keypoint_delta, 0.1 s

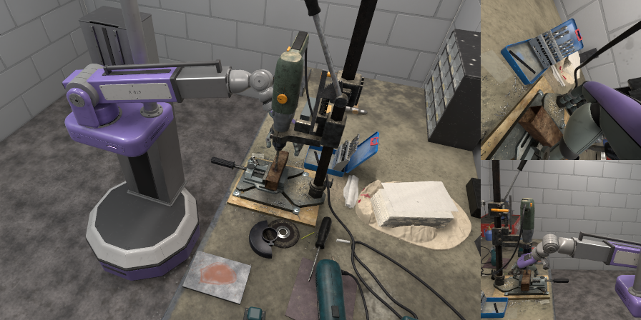R 156 739 805, -15 90 -40, 94 0 -34, 82, tips 15 -1 122, 21 96 121, 4 96 123, -12 96 120, -28 96 101. Camera 1718, 1 70 71, 100 -2 0

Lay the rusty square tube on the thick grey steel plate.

R499501498504500497496500500t500501500i500493501m500499500r500499500l500499500
